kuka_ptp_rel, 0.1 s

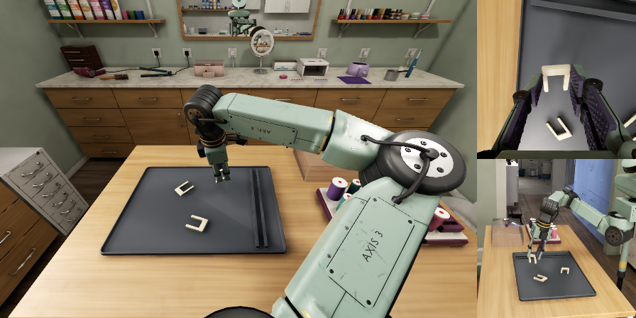R joints 53 110 -75 119 -81 91 147, 678 59 76, 26 -7 -96, -95 -21 -24, 37. Torso joints 592. Base. Camera 242 1 474, 78 1 -63, 1 -100 0

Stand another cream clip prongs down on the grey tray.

PTP_REL {A1 -0.88, A2 0.99, A3 -0.78, A4 1.83, A5 -3.43, A6 1.28, A7 -3.17}
GRIP(27.2)
